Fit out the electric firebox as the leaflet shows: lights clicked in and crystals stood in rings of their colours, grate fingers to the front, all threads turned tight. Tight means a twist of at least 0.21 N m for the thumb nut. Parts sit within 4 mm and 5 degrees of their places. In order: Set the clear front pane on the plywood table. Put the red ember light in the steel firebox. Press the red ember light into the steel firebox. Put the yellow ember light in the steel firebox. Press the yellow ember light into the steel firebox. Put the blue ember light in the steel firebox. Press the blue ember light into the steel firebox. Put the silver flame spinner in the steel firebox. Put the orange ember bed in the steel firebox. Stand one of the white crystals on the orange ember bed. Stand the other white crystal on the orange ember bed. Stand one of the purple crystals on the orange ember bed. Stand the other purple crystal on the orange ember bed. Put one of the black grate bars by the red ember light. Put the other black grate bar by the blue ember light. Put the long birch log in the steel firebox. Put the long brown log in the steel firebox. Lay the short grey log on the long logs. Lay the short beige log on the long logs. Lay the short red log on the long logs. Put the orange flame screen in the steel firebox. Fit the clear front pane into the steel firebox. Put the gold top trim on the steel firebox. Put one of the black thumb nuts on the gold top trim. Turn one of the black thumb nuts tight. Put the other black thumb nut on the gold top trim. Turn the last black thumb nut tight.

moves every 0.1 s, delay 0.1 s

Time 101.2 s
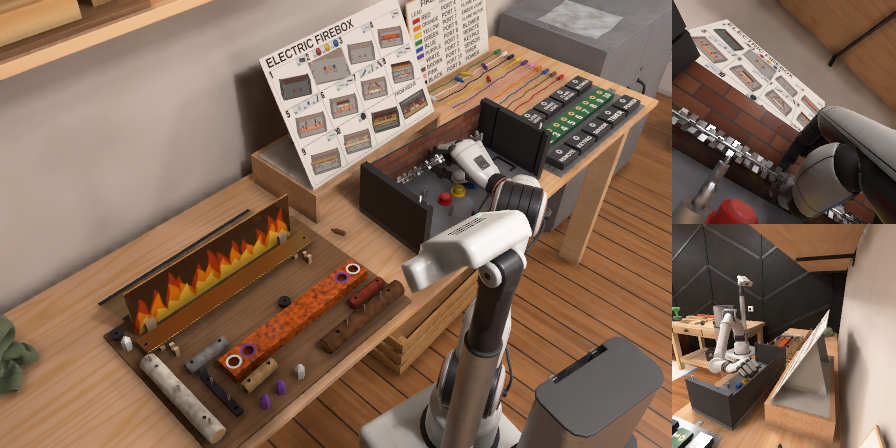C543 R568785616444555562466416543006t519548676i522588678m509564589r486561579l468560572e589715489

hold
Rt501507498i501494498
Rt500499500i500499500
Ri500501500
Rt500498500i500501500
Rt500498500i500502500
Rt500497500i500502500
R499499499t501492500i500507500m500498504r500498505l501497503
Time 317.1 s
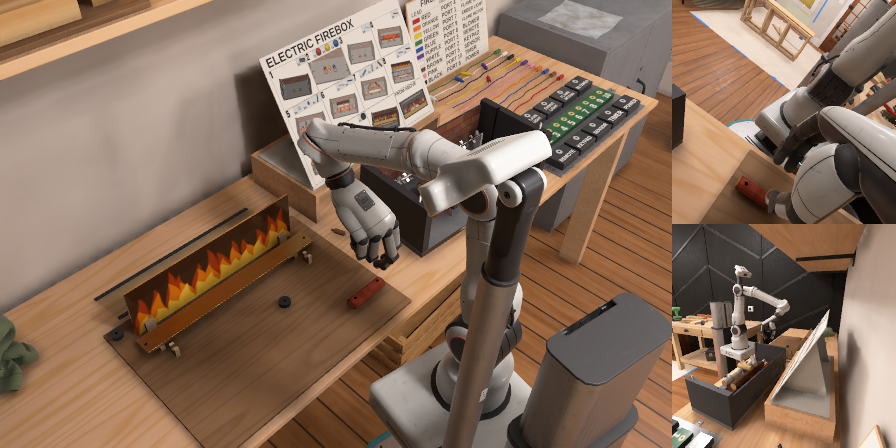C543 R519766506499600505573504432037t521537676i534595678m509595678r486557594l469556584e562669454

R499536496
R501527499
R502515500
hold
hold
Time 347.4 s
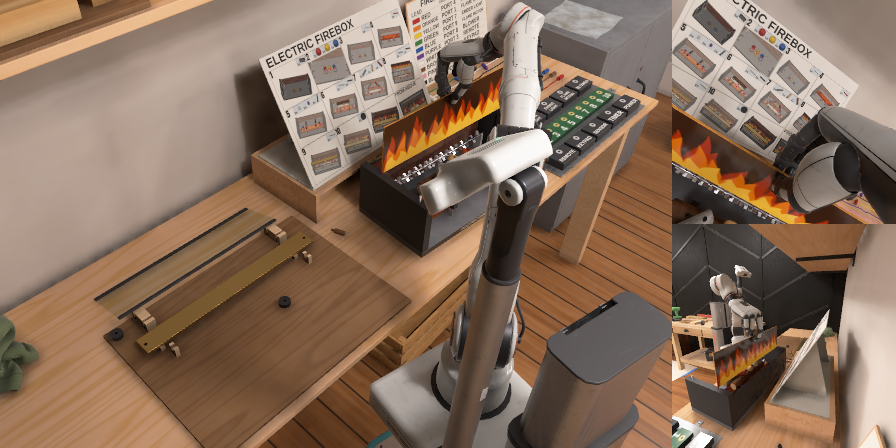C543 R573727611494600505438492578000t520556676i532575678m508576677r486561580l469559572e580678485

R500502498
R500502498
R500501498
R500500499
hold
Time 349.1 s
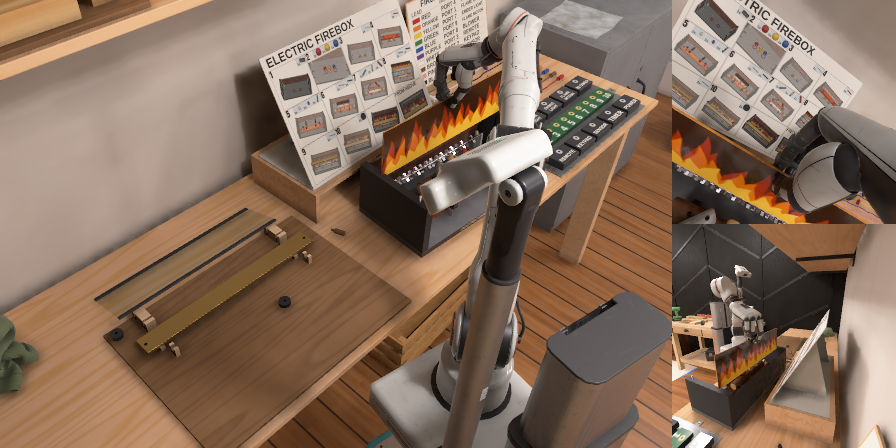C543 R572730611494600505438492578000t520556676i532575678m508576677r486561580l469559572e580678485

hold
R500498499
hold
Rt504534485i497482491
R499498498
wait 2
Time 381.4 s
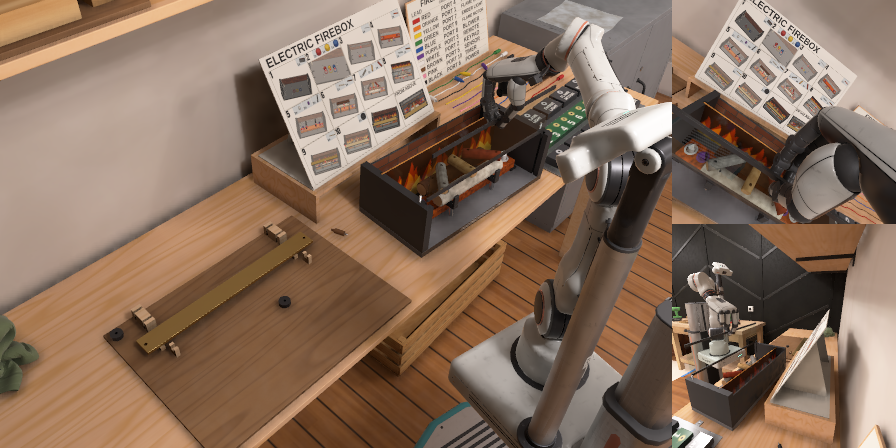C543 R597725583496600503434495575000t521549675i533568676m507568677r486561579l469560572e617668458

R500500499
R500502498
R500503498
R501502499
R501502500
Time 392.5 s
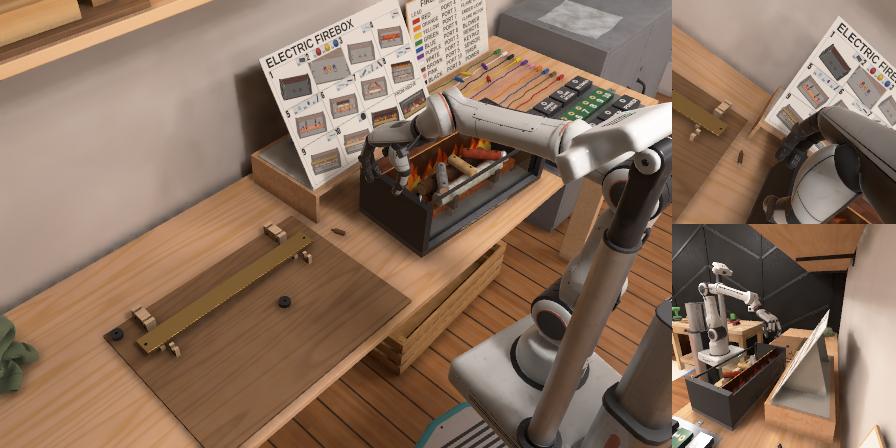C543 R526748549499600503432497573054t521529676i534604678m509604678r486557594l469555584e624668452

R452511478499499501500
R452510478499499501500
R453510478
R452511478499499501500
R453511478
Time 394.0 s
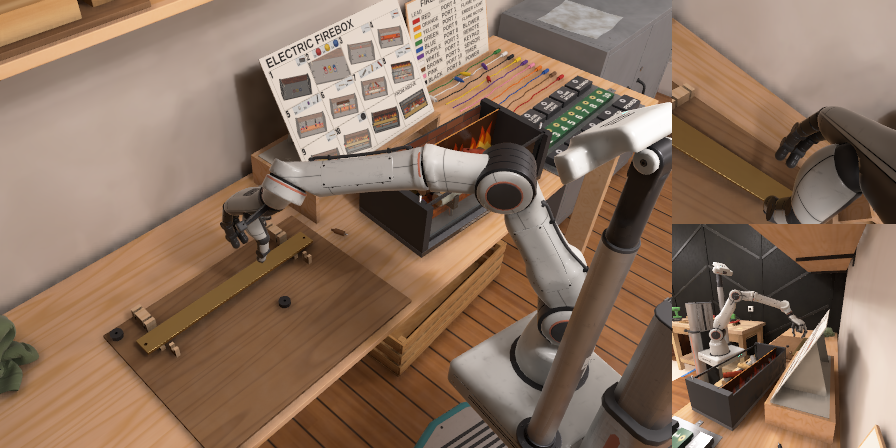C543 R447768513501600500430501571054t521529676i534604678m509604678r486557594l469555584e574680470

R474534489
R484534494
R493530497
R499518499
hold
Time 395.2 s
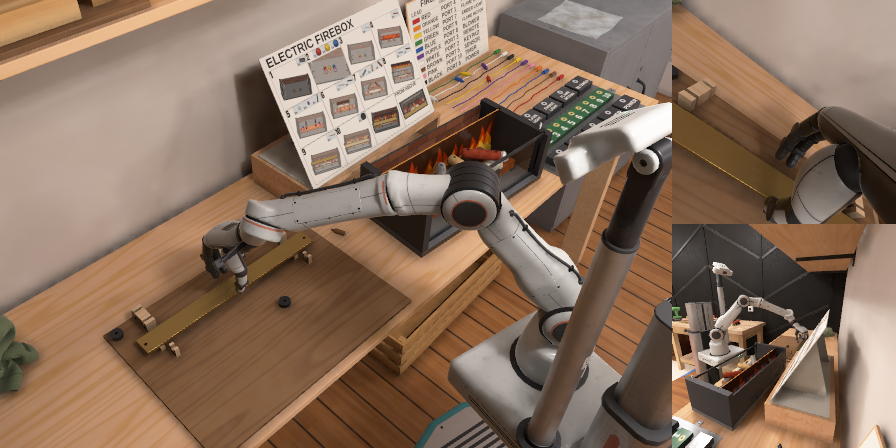C543 R436786508500600500429500571055t521529676i534604678m509605678r486557594l469555584e560690470

hold
R502498500
hold
R501500499
R501505499
R501509499
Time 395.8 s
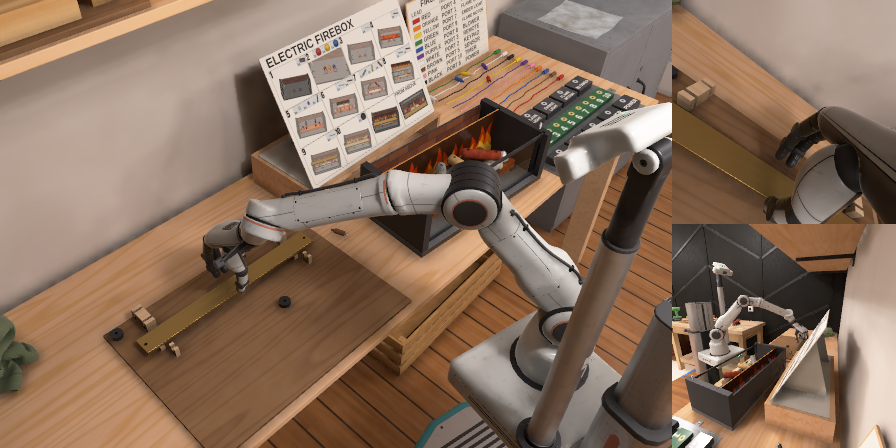C543 R436786508500600500429500571055t521529676i534604678m509605678r486557594l469555584e560690470

R501510500499499500500
R502509500
R502509500500500500500
R501507499
R501504499
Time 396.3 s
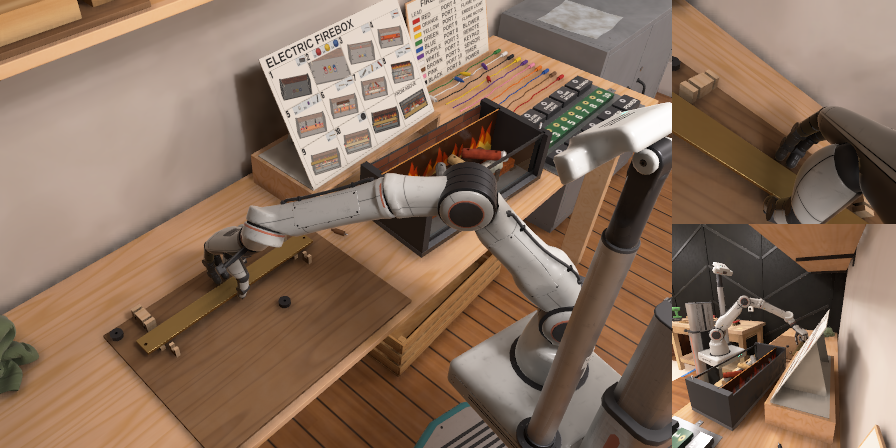C543 R436791508500600499429501570055t521529676i534604678m509605678r486557594l469555584e559691471

hold
hold
Rt501504500i500497500m500497500
Rt501506500i500496500m500495500
Ri500496500
Rt500504500i500496500m500495500
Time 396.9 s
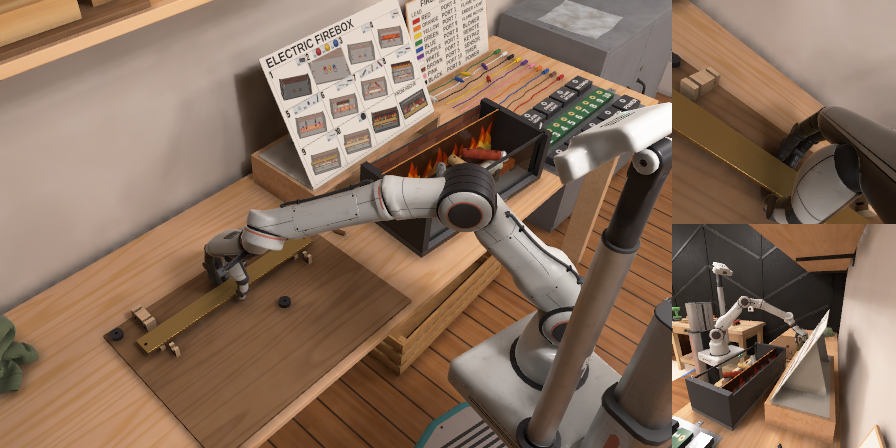C543 R436793508500600499429501570049t521532676i534602678m509602678r486557594l469555584e558691470

Rt500499500i500501500m500499500
Rt501513497i499494499m500493498r500500498l501501498
Rt502527492i498487497m499487495r500500496l501501496
Rt503536489i498483496m499483494r500500496
R501497500t503534490m499483494r500500496l501501496
R501491500t503534490i498482496m500482494r500500496l501501497
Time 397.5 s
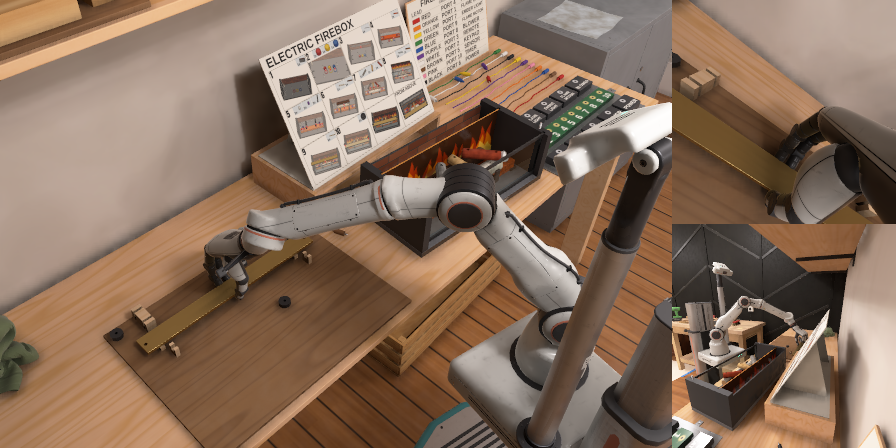C543 R436793508500600499429501570042t522536676i533600678m509600677r486557590l470556581e558691470

R501483500r499500496l501501497
R502472501t503534489r499501496l500501497
R504464502r500501496l500501497
R510456504
R515451506r500501496l500501497
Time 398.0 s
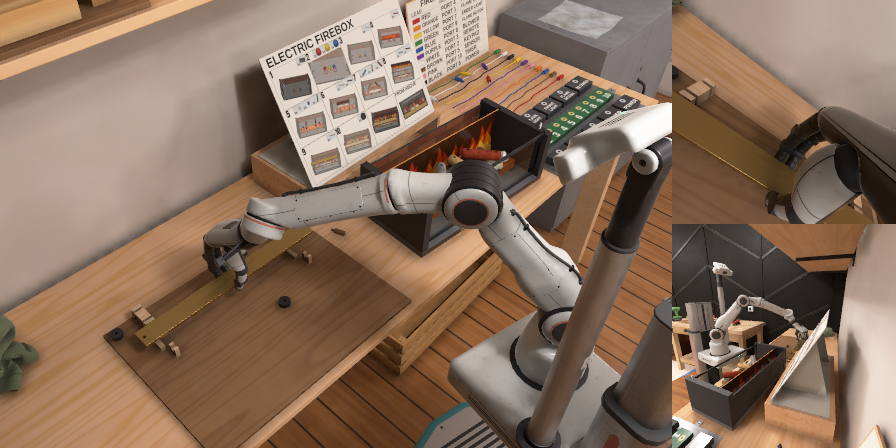C543 R437783508500600499429501570042t522536676i533599678m509599678r486557584l470558576e561689470

R523451510
R531456514500501500500
R537465517r499502499l500501499
R542471519
R545478521
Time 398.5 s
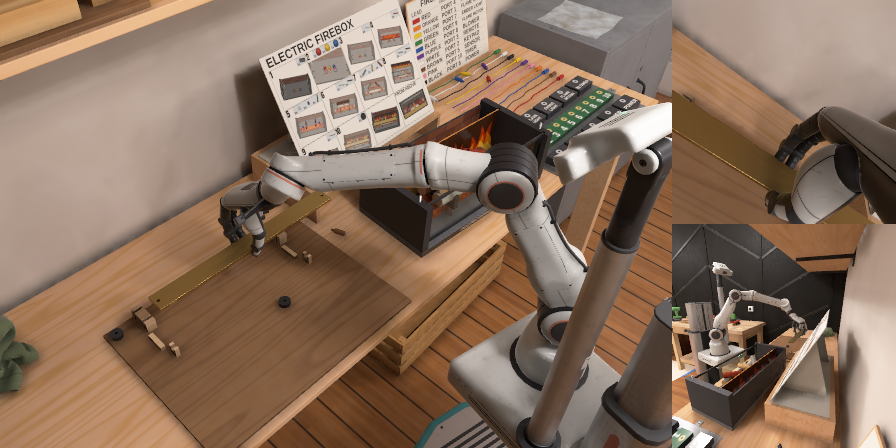C543 R450760515499600500430500571042t522536676i533599678m509599678r486559580l469559573e577678470

R548482523500501499500r500502499
R548485522
R549486522
R548486522500501499500
R548486523
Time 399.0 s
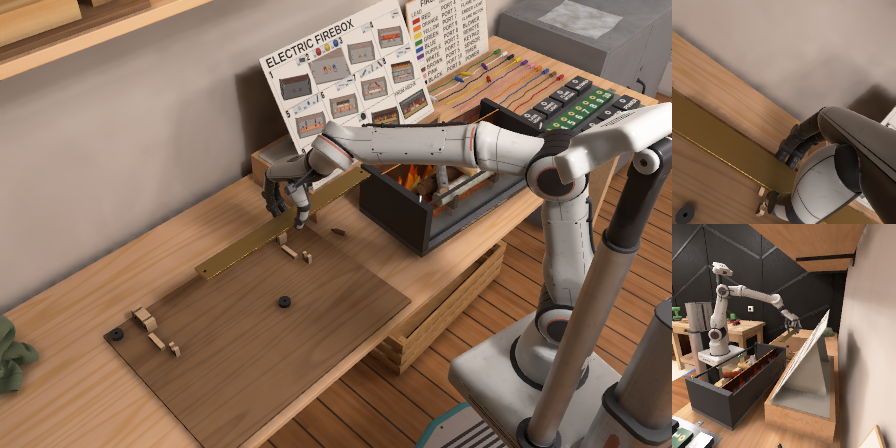C543 R475752526499600499430500572042t522536676i533599678m509599678r486561579l469560572e597671468

R548486522
R547486522500501499500
R548486522
R549486523500501498500
R548486523
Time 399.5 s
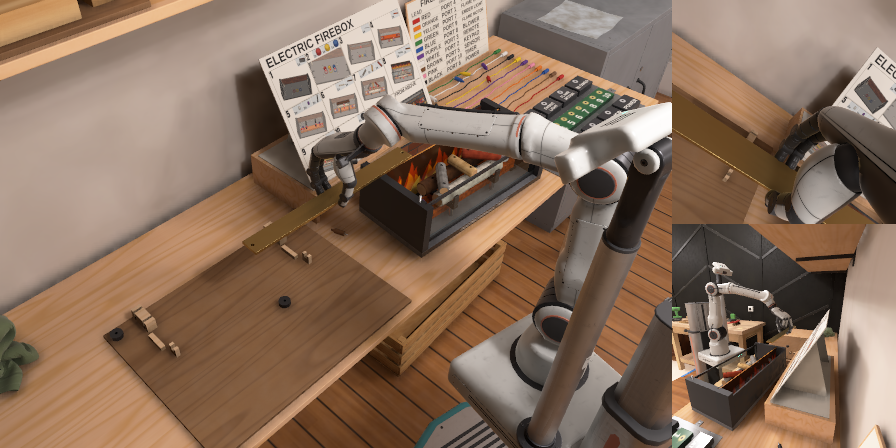C543 R500745539499600499431500572042t522536676i533599678m509599678r486561579l469560572e613668462

R548487523500501499500
R549486523
R548486522500501499500
R547486522
R546487522
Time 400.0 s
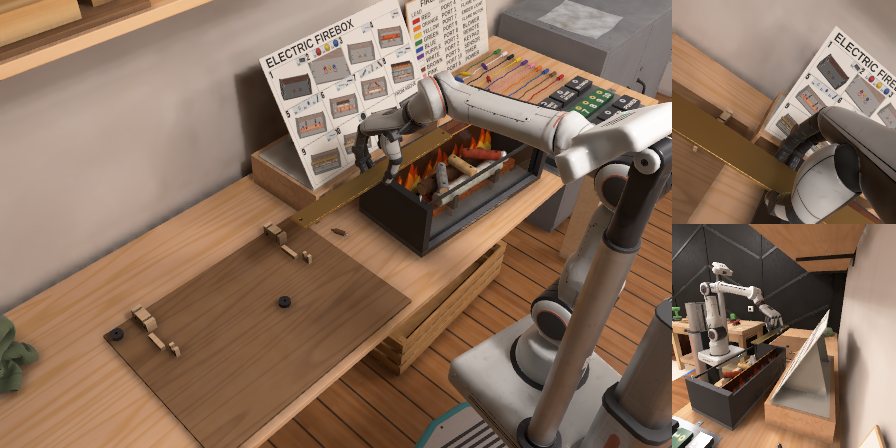C543 R527739551499600499432500573042t521536676i533599678m509599678r486561579l469560572e622668455

R547487522500501498500
R548486523
R547486522500501499500
R548486523
R546487522500501499500
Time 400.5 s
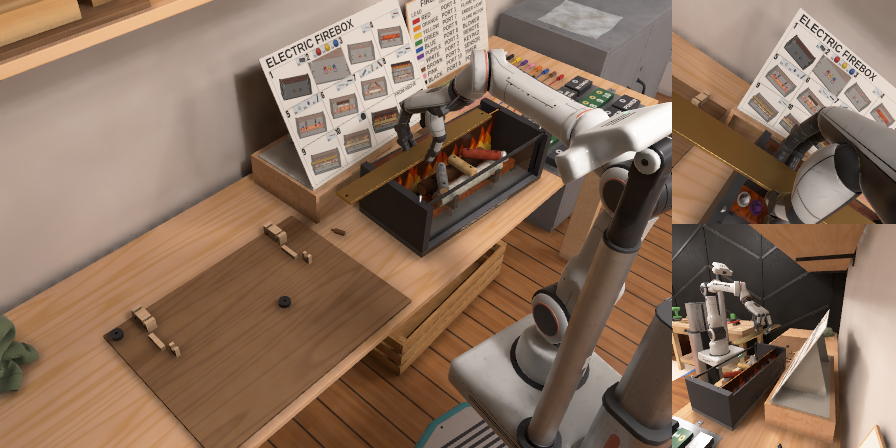C543 R552732564499600499433500574042t521536676i533599678m509599678r486561579l469560572e622669450

R547488523
R547489523500501498500
R547492523
R548499523500502499500
R545508521
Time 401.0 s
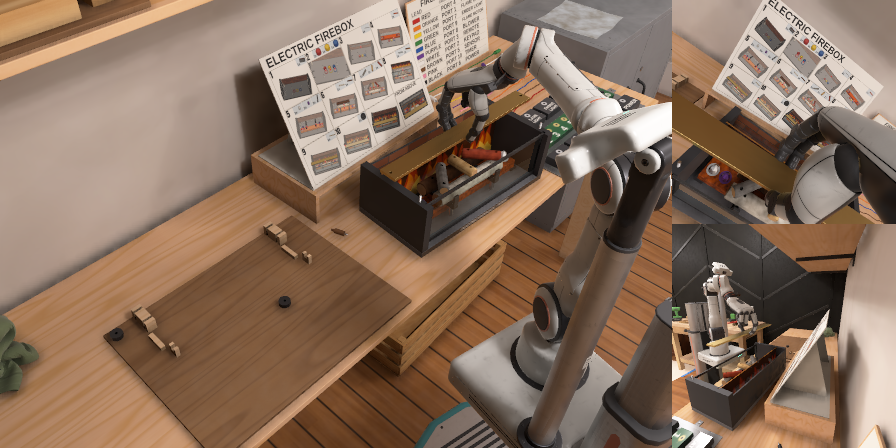C543 R578727576500600499434501575042t522536676i533599678m509599678r486561579l469560572e618668454

R538521518
R528530513
R516530507
R506524502
R501521500
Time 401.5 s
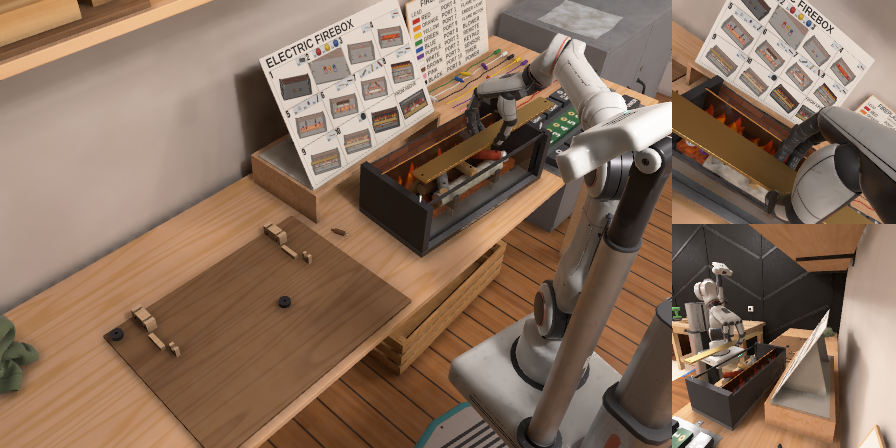C543 R595739585500600498435501576042t521536676i533599678m509599678r486561579l469560572e617668461

R501518499
R501510499
hold
hold
hold
hold
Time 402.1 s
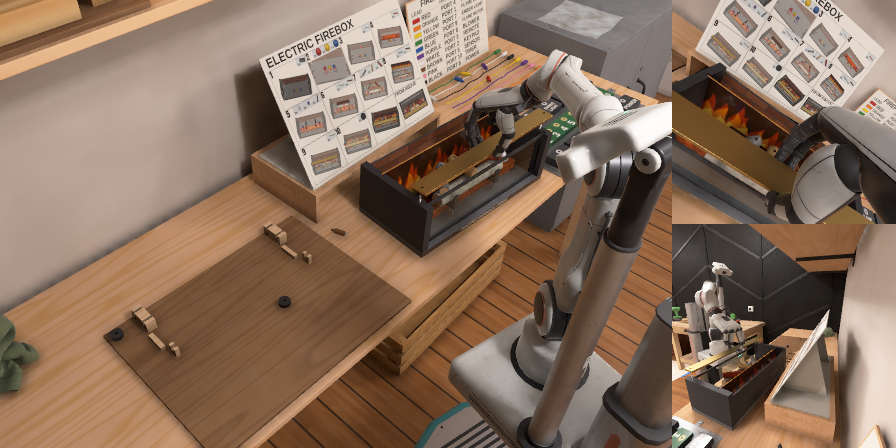C543 R596747585500600499435501576042t522536676i533599678m509599678r486561579l469560572e617668462

hold
R499499499
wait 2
R500498499
R500501498
R500504498499500501500
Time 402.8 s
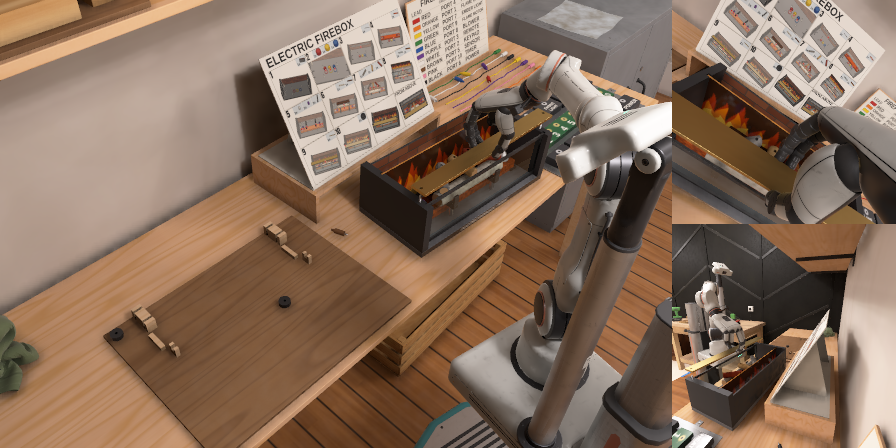C543 R595747585500600499435501576042t522536676i533599678m509599678r486561579l469560572e617668462

R500505499
R500504500500501501500
R500502499
hold
hold
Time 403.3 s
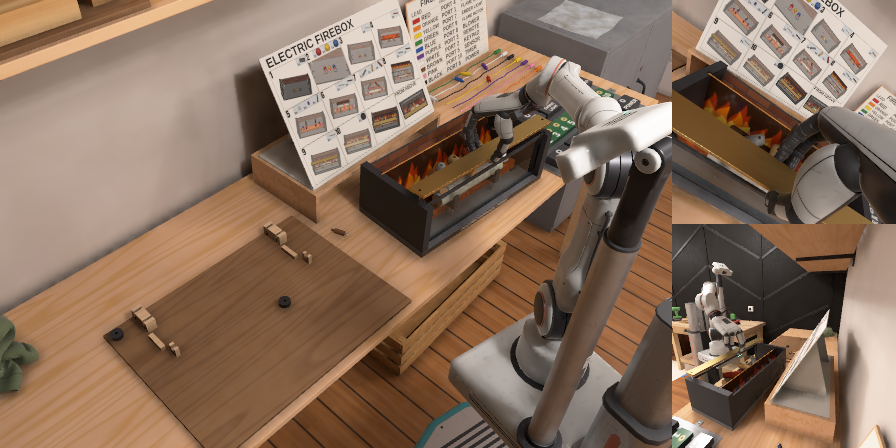C543 R595750585499600498436501576042t522536676i533599678m509599678r486561579l469560572e617668463

hold
R501498500
R501499500500499500500
R501499500501499500500
R501499499
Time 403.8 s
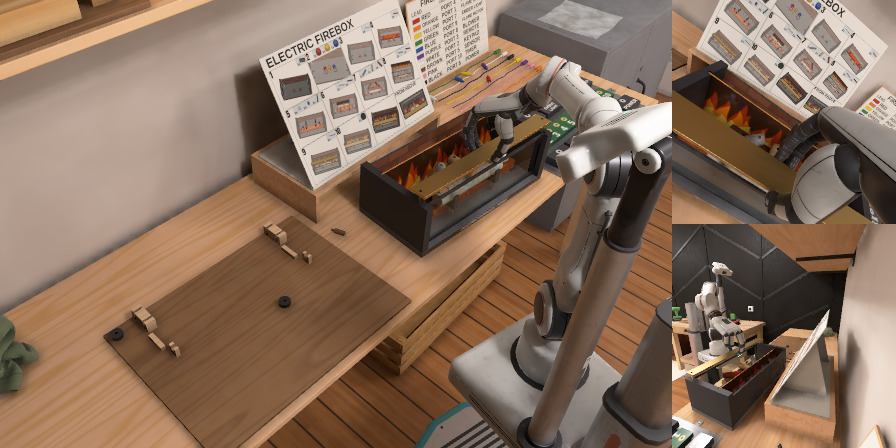C543 R595751585499600498435501576042t521536676i533599678m509599678r486561579l469560572e617668463

hold
R501499499
R501500500
R500501500
R500501499
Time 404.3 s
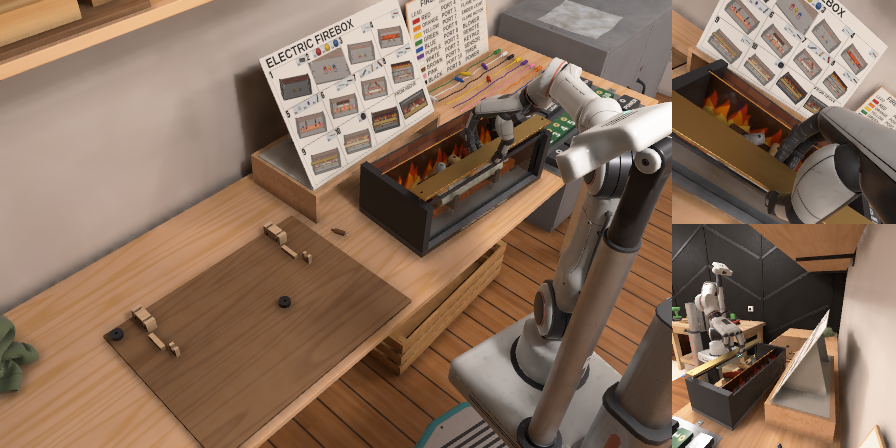C543 R596751585499600499435500576042t522536676i533599678m509599678r486561579l469560572e617668463

R500501499
R500501499
R500501499
R500500499
hold
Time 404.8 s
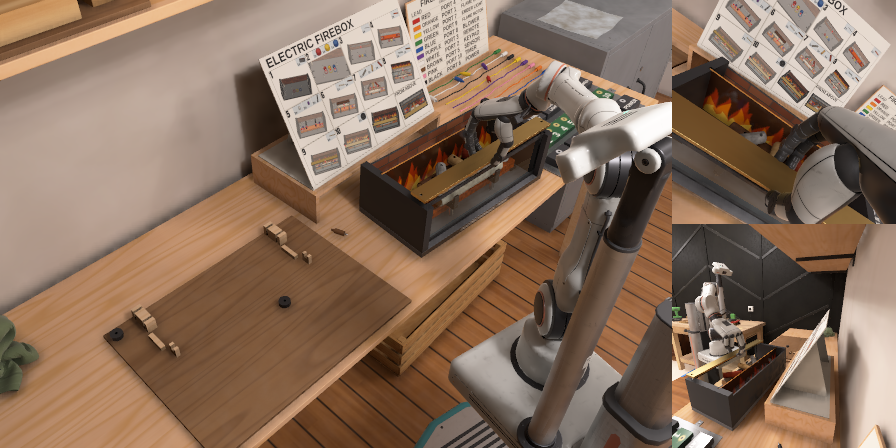C543 R596753585499600499435500576042t522536676i533599678m509599678r486561579l469560572e617668463

R501498500
hold
hold
hold
R500502499
R500507499499500500500
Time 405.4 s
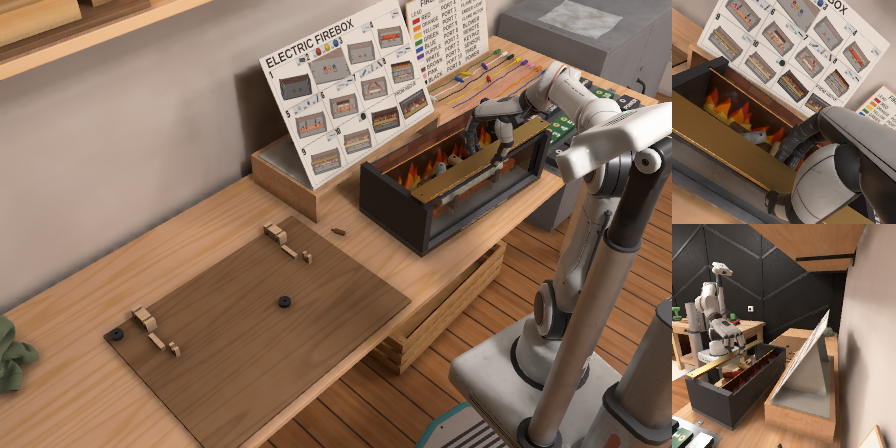C543 R596753585499600499435500576042t522536676i533599678m509599678r486561579l469560572e617668463

R500508499
R500505499
R500501499
Ri499483495m498482494
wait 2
R500500500t501518496i499491498m500491497
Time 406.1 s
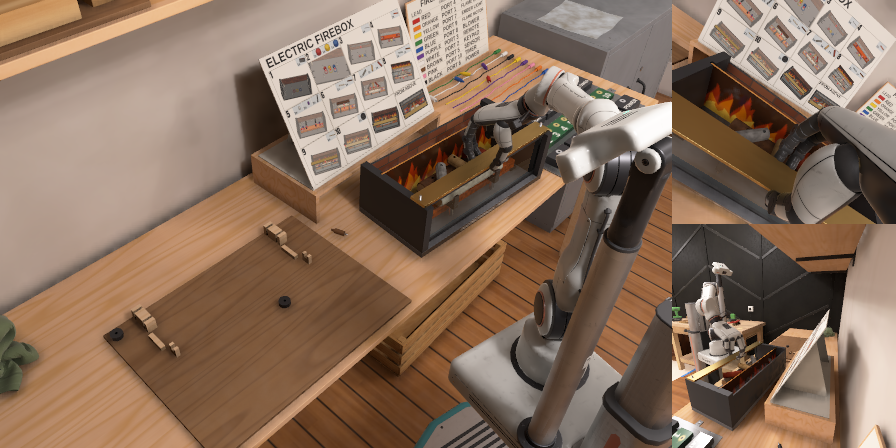C543 R596757585499600498435501576042t521536676i534599678m508599678r486561579l469560572e618668464

Rt501500500i499500500m501500500
Rt500499500i500501500m501501500
Rt500499500i500502500m500502500
Rt500499500i500502500m500502500
Rt500498500i500503500m500503500
Rt500493500i500505500m500505500r500498505l501497503
Ri500503500m500503500l500498504
Rt500496500r500497510l501497508
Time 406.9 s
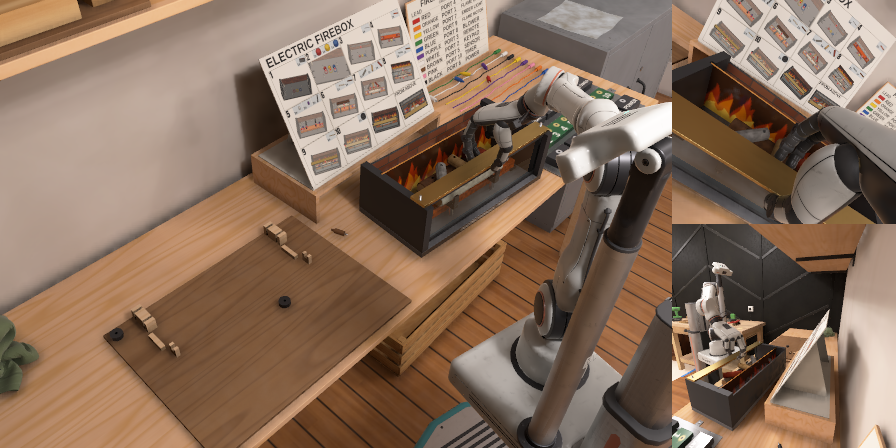C543 R596757585499600498435501576052t521531676i534604678m509604678r486561580l469559573e618668465

Rr500499506l501499505
R500495499r500500505l500500502
R500488499r500500503l500500502
R500480499r500500503
R500476499r500500503
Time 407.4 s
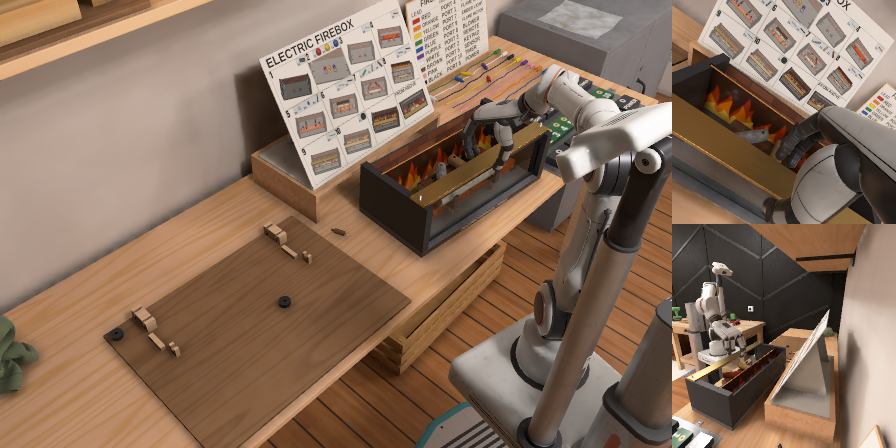C543 R596755585499600498435501576057t521527676i534605678m509606678r486558590l469557580e617668464

R500479499r500499502l501500502
R500490499l501500502
Rr500499501
R501500500l500499502
hold
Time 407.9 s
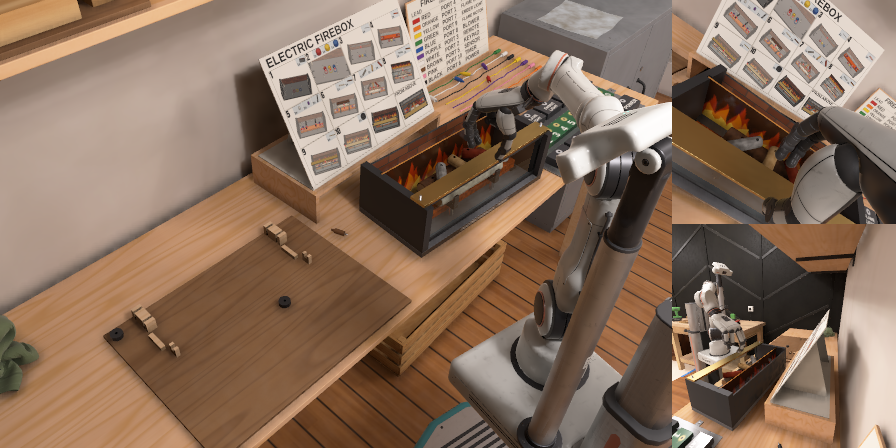C543 R595747585499600498435501576057t521527676i534605678m509606678r486557594l470556583e617668462

Rt500499501i500502501m500499500
Rt500490502i498513503m499488495
Rt500475502i494525502m498469471
Rt500469500i493535498m499459444
Rt500469497i492524497m501472438
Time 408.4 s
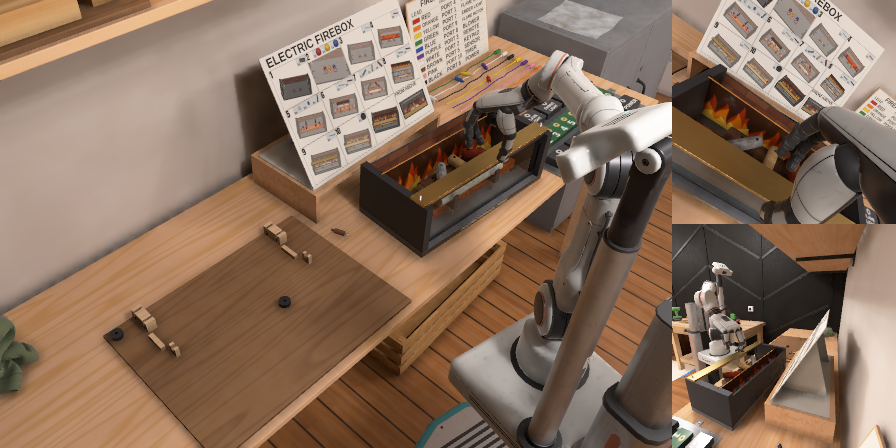C543 R596747585499600498435501576067t521516679i531619681m508590669r486557594l469555585e617668462

Rt500480496i493517496m502490461
Rm501499484
Rm500500495
Rt500499500
hold
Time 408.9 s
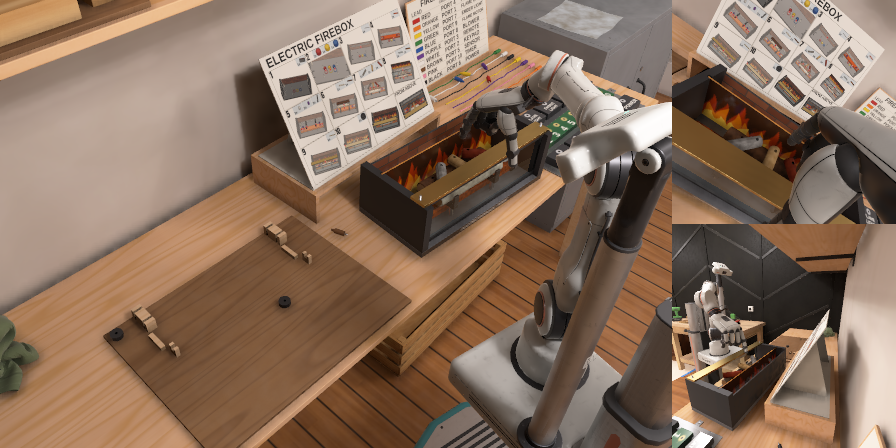C543 R596747585499600498435501576099t521485675i522648676m509562607r486557594l469555585e617668462

hold
hold
hold
R497484498t500503501i500490502
R493470495t500509502i500484502
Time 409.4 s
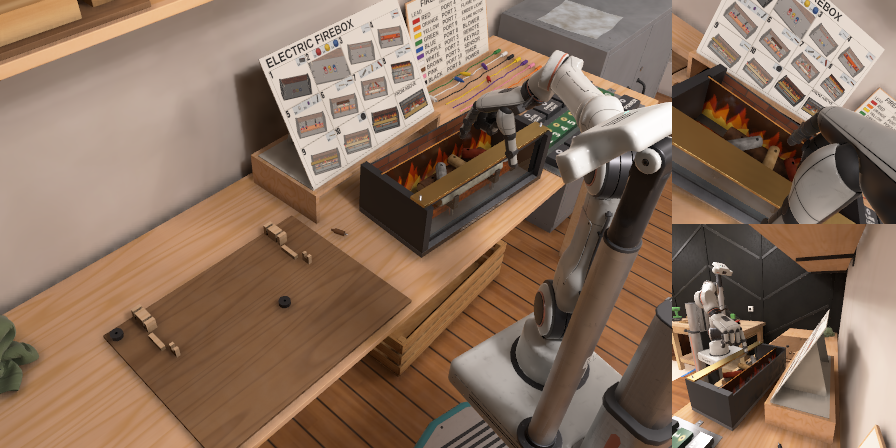C543 R596747585499600498435501576099t521484675i521648676m508562605r486557594l469555585e617668462

R480467486500501500500t500512501i500484501
R467478477500502500500t500511500i500488500
R458489471500503500500t500510500i500489500
R456500469500503500500t500511500i500488500
R456508470500502500500t500512500i500488500
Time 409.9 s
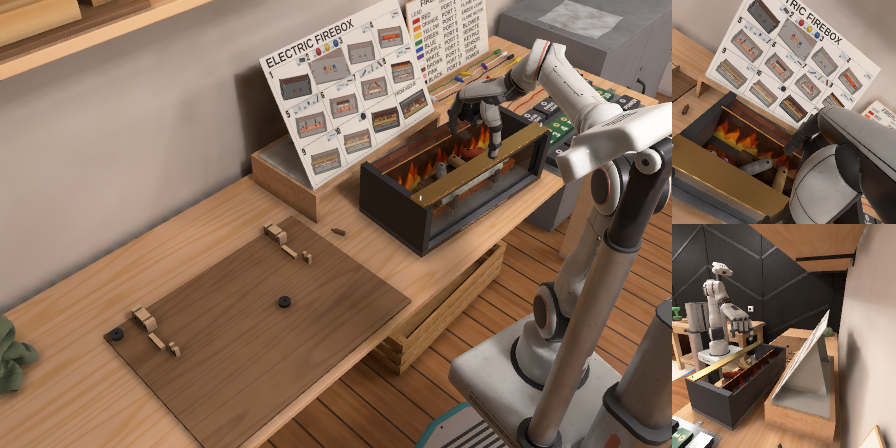C543 R580735574499600498438501578071t521501677i521624678m508562605r486557594l469555585e618668452

R458511471500502501500t500510500i500489500
R458513471500502501500t500510500i500488500
R458513471500502501500t500510500i500488500
R457513470500502501500t500510500i500488500
R457513471500502501500t500510500i500495500
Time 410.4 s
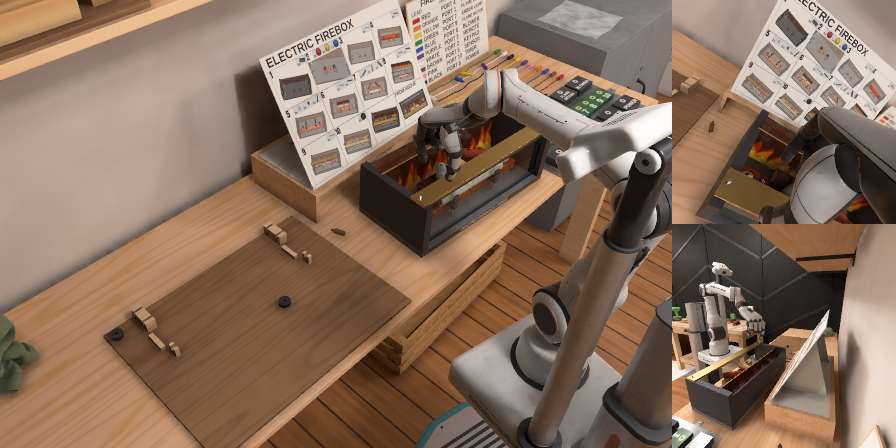C543 R557742558500600499441501581045t521518677i522605678m508562605r486557594l469555585e625670443

R457514471500503501500t500510500i500495500
R458514471499503501500t500511500
R458513471499502501500t500502499i500495499
R457514470499502501500t501513498i501484497m500500497r500501497l501501498
R458513471500502501500t500503500i499499500m500500501r499500500l501500500
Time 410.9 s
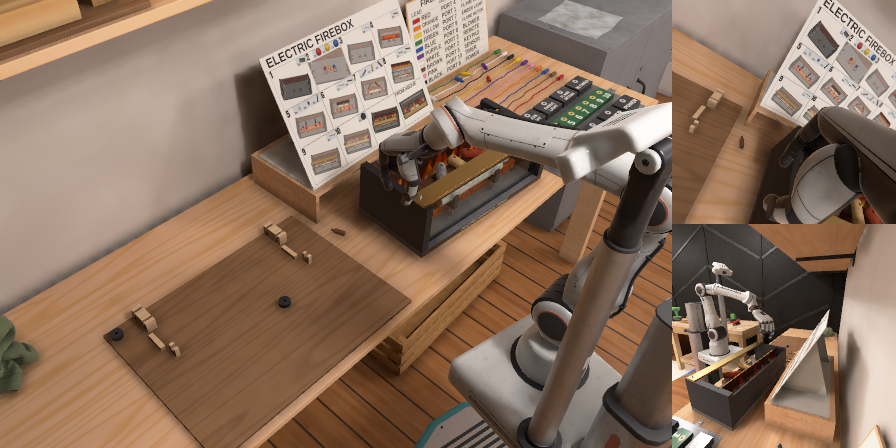C543 R533749542501600499446501584029t521530676i522598678m509562605r486557594l469555585e630670447

R458513471500502501500t500509499i500494499m500500499r500500499l501500499
R458513471499502501500t500498501i499508501m500500502r500500502l500500501
R457514470499503501500r500500501
R457513471t500497501l500500501
R459513472499502501500
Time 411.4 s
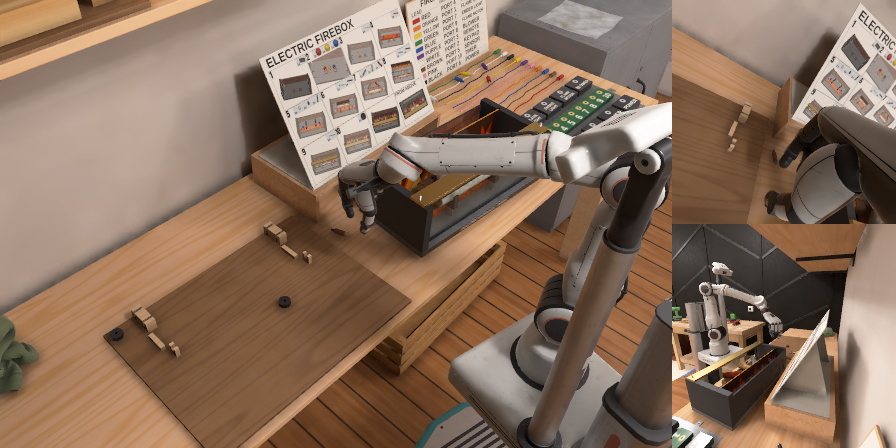C543 R510757526501600500450501587023t522535677i522597678m509562605r486557594l470556584e623668457

R458513472499503501500
R458514472
R459515472500502501500
R460516472500502501500
R460521472499502501500
